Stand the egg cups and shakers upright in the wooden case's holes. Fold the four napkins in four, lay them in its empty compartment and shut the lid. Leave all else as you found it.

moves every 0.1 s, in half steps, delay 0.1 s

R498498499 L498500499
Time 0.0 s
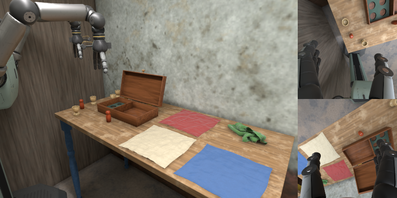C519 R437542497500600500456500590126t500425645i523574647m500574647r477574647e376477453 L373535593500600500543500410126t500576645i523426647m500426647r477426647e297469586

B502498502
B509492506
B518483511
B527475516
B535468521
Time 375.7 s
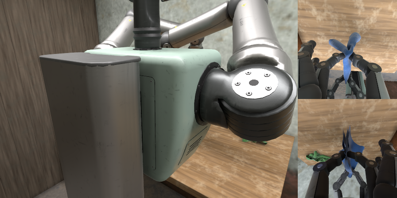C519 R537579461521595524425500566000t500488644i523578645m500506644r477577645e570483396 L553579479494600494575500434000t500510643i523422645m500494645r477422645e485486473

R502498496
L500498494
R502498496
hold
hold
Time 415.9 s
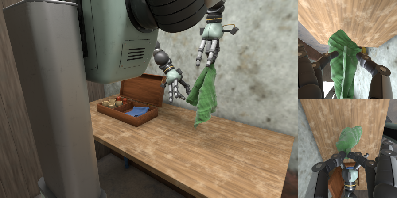C519 R567528451505600505434507425000t500488643i523585643m500504643r477577645e584437378 L545574471550574456566500575041t500530644i523401632m500471647r477397629e441489519

L508514488
L508512491
L506508492
L502504496
hold
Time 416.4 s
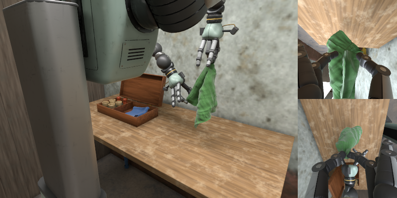C519 R567528451505600505434507425000t500488643i523585642m500504643r477577645e584437378 L548578469550574456566500575041t500530644i523401632m500471647r477397629e445491518

hold
hold
L502496493t500497500i500496497m500503500
L506494492i500497497m500506499r500501501
Lt500500501i500497497m500501500r500499500
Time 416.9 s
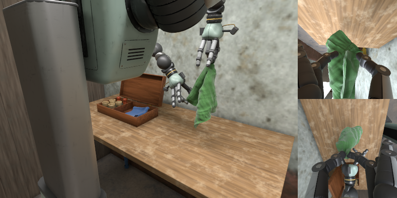C519 R567528451505600505434507425000t500488643i523585642m500504643r477577645e584437378 L548578468550574456566500575041t500530644i523401632m500472647r477397629e445491518

L500498497t500497500m500503500
Lt500496500m500503500
Lt500495500m500504500
Lt500492498i500502502m500511497r500501501
Lt500499500i500499500m500500501r500499499
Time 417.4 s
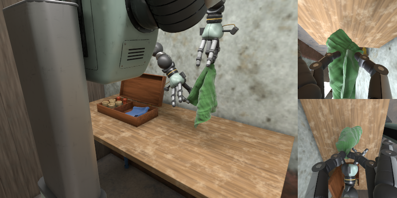C519 R567528451505600505434507425000t500488643i523585642m500504643r477577645e584437378 L549578468550574456566500575030t500525645i523398629m500478646r477398630e446491518

Lt500497500m500503500r500499499
Lt500500501m500498502
Lt500497501m500502501
Lt500497499i500500499m500506498r500499499
Lt500499500i500499499m500501500
Lt500497500m500502500
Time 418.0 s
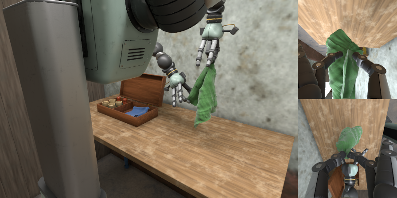C519 R567528451505600505434507425000t500488643i523585642m500504643r477577645e584437378 L549578468550574456566500575019t500521645i523400631m500483646r477399631e446491518

Lt500496501m500502501
Lr500498498
Lt500498499m500504499
Lt500493497i500501500m500512496r500501500
Lt500497500i500498498m500503500r500498498
Lt500497501m500502501
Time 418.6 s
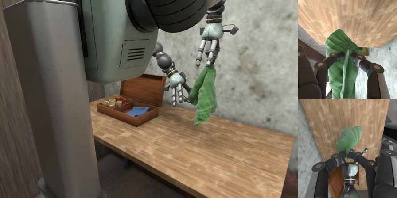C519 R567528451505600505434507425000t500488643i523585642m500504643r477577645e584437378 L549578468550574456566500575010t500516644i523400632m500488645r477400632e446491518

Lt500498501m500501502
Lt500496501m500503501
Lt500495500m500505500
Lt500495500m500504500
Lt500495500m500504500
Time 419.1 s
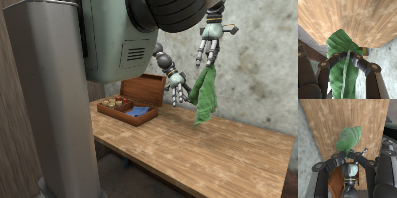C519 R567528451505600505434507425000t500488643i523585642m500504643r477577645e584437378 L549578468550574456566500575002t500512645i523400632m500492647r477401632e446491518

Lt500494500m500506500
Lt500493499m500507499
Lt500494497m500509496
Lt500484493i500500499m500522489r500499499
Lt500477488i500503502m500532480r500503502
Lt500475486i500505504m500536477r500506504
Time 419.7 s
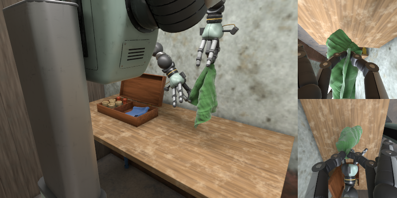C519 R567528451505600505434507425000t500488643i523586642m500504643r477577645e584437378 L549578468550574456566500575000t500510646i523401632m500493648r477401632e446491518

Li500505504r500506504
Li500503502r500503502
Li500502502r500501500
Li500502501r500499499
Li500502501r500498499
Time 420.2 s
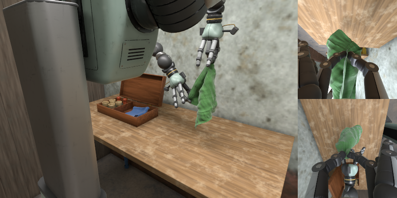C519 R567528451505600505434507425000t500488643i523586642m500504643r477577645e584437378 L549578468551574456566500575000t500508645i523409639m500492649r477413641e446491518

hold
hold
hold
hold
hold
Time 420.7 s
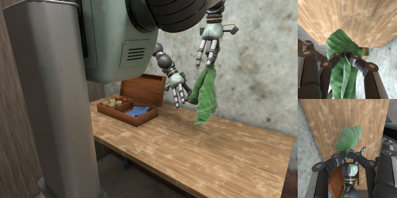C519 R567528451505600505434507425000t500488643i523586642m500504643r477577645e584437378 L549578468550574456566500575000t500507645i523416643m500493649r477411640e446491518

hold
hold
hold
hold
hold
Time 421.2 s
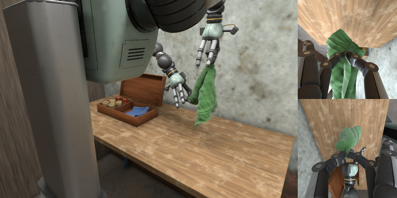C519 R567528451505600505434507425000t500488643i523586642m500504643r477577645e584437378 L549578468550574456566500575000t500507645i523416643m500493649r477411640e446491518

hold
hold
hold
hold
hold
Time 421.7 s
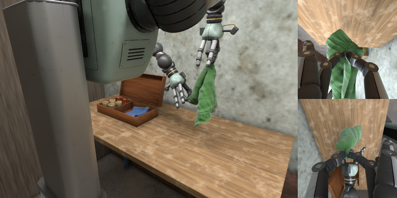C519 R567528451505600505434507425000t500488643i523586642m500504643r477577645e584437378 L549578468550574456566500575000t500507645i523416643m500493649r477411640e446491518

R500498497 L497498500501500502500
R502498496 L494498502
R503500492 L491496502503500503500
R503502492 L488492505505500506500
R506504492 L488488508507500508500
R508506491498500501500 L487488509508500509500
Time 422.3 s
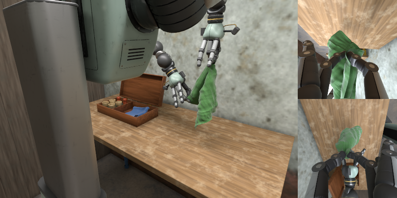C519 R568528450505600505434507425000t500488643i523586642m500504643r477577645e585437377 L548577469548577458566500575000t500507645i523416643m500493649r477411640e446489518

R509506489 L484486512509500511500
R511508488 L482484513510500512500
R511510488498500501500 L482480513510500512500
R511510488 L482480513510500512500
R506506492 L488486508508500509500
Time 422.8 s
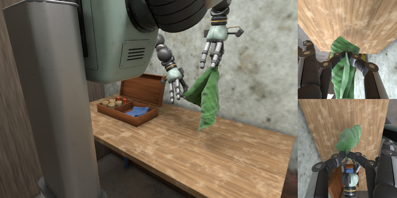C519 R571531447504600504434505425000t500488643i523586642m500504643r477577645e586439375 L543574472540584464566500575000t500507645i523416643m500493649r477411640e447482518

hold
hold
hold
hold
hold
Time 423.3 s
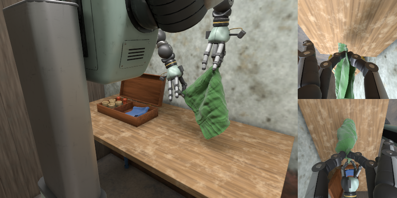C519 R572532446503600504434505425000t500488643i523586642m500504643r477577645e587440375 L542572474537587467566500575000t500507645i523416643m500493649r477411640e448479517

R497498500
hold
hold
hold
hold
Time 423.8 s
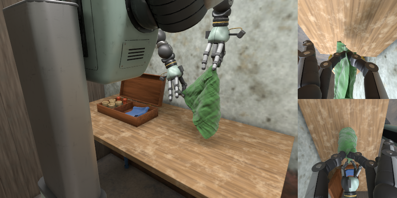C519 R572531447503600504434505425000t500488643i523586642m500504643r477577645e587439375 L542572474537587467566500575000t500507645i523416643m500493649r477411640e448479517

hold
hold
hold
hold
hold
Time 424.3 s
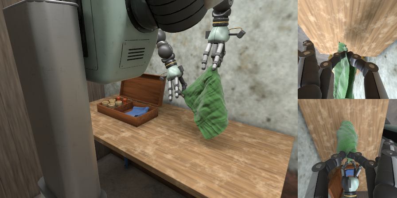C519 R572531447503600504434505425000t500488643i523586642m500504643r477577645e587439375 L542572474537587467566500575000t500507645i523416643m500493649r477411640e448479517

hold
hold
hold
hold
hold
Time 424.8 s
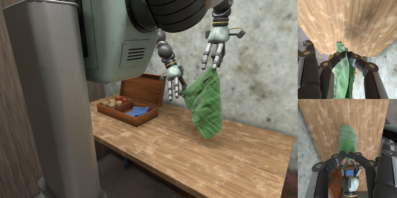C519 R572531447503600504434505425000t500488643i523587642m500504643r477577645e587439375 L542572474537587467566500575000t500507645i523416643m500493649r477411640e448479517

hold
hold
hold
hold
hold
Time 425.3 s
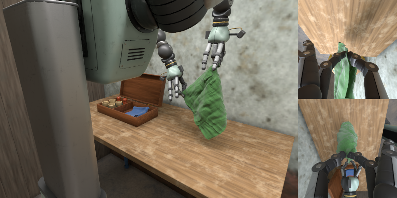C519 R572531447503600504434505425000t500488643i523587642m500504643r477577645e587439375 L542572474537587467566500575000t500507645i523416643m500493649r477411640e448479517

hold
hold
hold
hold
hold
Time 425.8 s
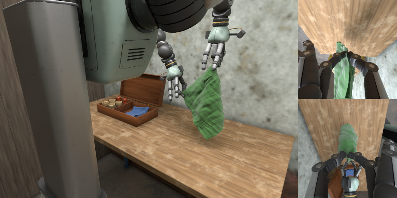C519 R572531447503600504434505425000t500488643i523587642m500504643r477577645e587439375 L542572474537587467566500575000t500507645i523416643m500493649r477411640e448479517

hold
hold
hold
hold
hold
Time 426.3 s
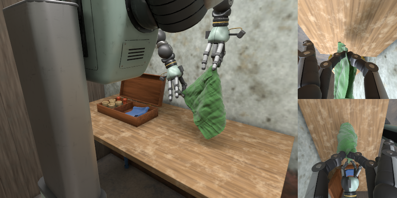C519 R572531447503600504434505425000t500488643i523587642m500504643r477577645e587439375 L542572474537587467566500575000t500507645i523416643m500493649r477411640e448479517

hold
hold
hold
hold
hold
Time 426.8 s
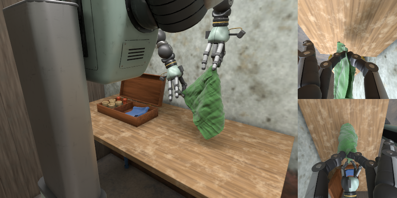C519 R572531447503600504434505425000t500488643i523587642m500504643r477577645e587439375 L542572474537587467566500575000t500507645i523416643m500493649r477411640e448479517

hold
hold
hold
hold
hold
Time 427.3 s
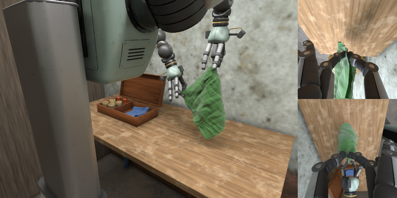C519 R572531447503600504434505425000t500488643i523587642m500504643r477577645e587439375 L542572474537587467566500575000t500507645i523416643m500493649r477411640e448479517

hold
hold
hold
hold
hold
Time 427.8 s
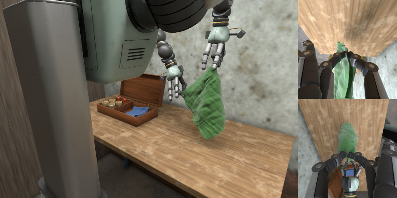C519 R572531447503600504434505425000t500488643i523587642m500504643r477577645e587439375 L542572474537587467566500575000t500507645i523416643m500493649r477411640e448479517

hold
hold
hold
R503506495 L491488505505500506500
R509514489498500501500 L482476513510500512500
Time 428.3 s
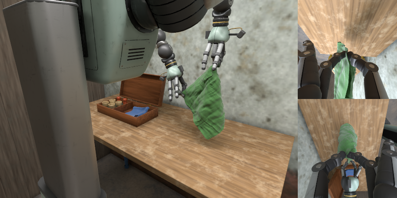C519 R572531447503600504434505425000t500488643i523587642m500504643r477577645e587439375 L542572474537587467566500575000t500507645i523416643m500493649r477411640e448479517

R510520487 L481470514515500514500
R510520487498500501500e503506497 L481472511513500515500
R509522489 L481468511514500517500e524452485
R506520492 L484468512514500517500e525452483
R505522493498500501500 L485466510513500515500e526456481
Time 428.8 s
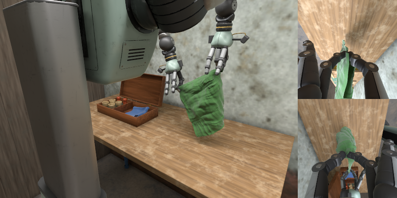C519 R574537444502600502434503425000t500488643i523587642m500504643r477577645e588441374 L537565478525594478566500575000t500506645i523416643m500493649r477411640e452469515

R505524493 L487468509513500515500
R503522495498500501500 L488468508513500515500
R502520496 L490468506512500514500
R500522497 L488470505512500514500
R500520497500500500500 L490472504510500512500m500536476
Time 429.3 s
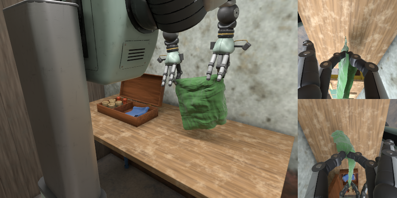C519 R576543443501600501434501425000t500488643i523587642m500504643r477577645e590445374 L534557481512599489566500575000t500506645i523416643m500493649r477411640e458459510

R499518498498500501500 L494476502509500511500t500480489
R499516498 L496478501509500511500
R499512498 L496482501508500509500
R497510500 L494484500507500508500
R497506500500500500500 L494490500
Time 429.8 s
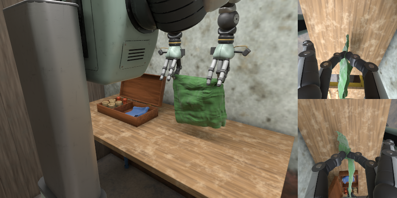C519 R576548443500600500434500425000t500488643i523587642m500504643r477577645e591448376 L532551482502600498566500575000t500505644i523416643m500493649r477411640e464452504

R497504500 L497492500503500503500
hold
hold
hold
hold
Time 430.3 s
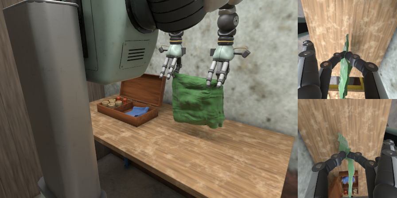C519 R576549443500600500434500425000t500488643i523587642m500504643r477577645e591448376 L532549482500600500566500575000t500505644i523416643m500493649r477411640e465451503

hold
hold
L496500498
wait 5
R500498503 L500498506
R502498511 L502496514
R507496523 L507496526
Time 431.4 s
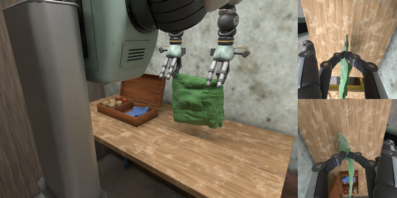C519 R577549444500600500434500425000t500488643i523587642m500504643r477577645e591448377 L532549483500600500566500575000t500505644i523416643m500493649r477411640e465451503

R512494532 L510496533
R517494538 L513494539
R517494538 L514494541
R516494539 L514494541
R514494538e484496537 L513494539
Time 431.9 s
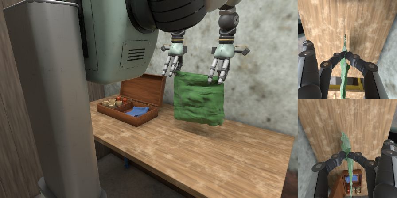C519 R581548453500600500434500425000t500488643i523587642m500504643r477577645e589449384 L536548493499600500566500575000t500505644i523416643m500493649r477411640e466451503

R516494537 L511492538
R513494534 L510494536
R509496526 L508496528
R506496516 L504496517502500499500
L501498507
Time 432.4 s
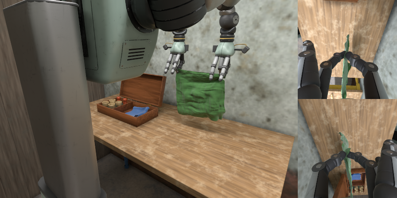C519 R585547462500600500434500425000t500488643i523587642m500504643r477577645e586448392 L539547502500600500566500575000t500505644i523416643m500493649r477411640e468452502

R499498498
hold
hold
hold
R499500498
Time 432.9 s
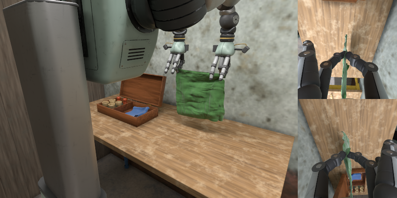C519 R585547463500600500434500425000t500488643i523587642m500504643r477577645e585449392 L539547503500600501566500575000t500505644i523416643m500493649r477411640e468452502

R499510498e498512504 L499510498e502508496
R499526498e498528504 L497526497e502524496
R499542498e500542503 L496542498e502542499
R499550498e501548504 L497550500e501550502
R499550498e501548504 L500550500e503550503
